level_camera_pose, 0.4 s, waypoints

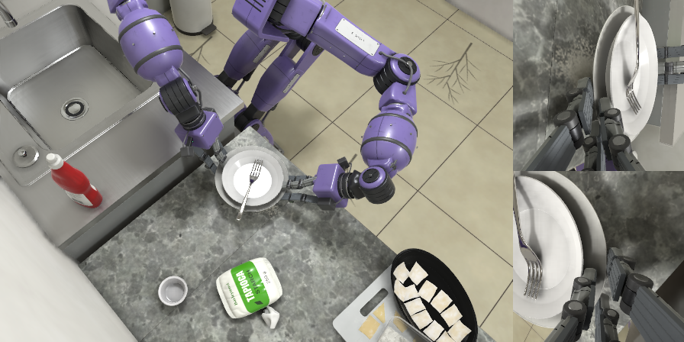R -72 976 514, 35 92 -18, -82 39 42, 7. L 109 982 441, -77 59 24, -57 -80 17, 2. Camera 1044, 2 90 44, 100 -3 0
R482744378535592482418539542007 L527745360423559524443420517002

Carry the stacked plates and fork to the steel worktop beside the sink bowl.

R481729379535592482418539543000 L526730361423559525444419518000
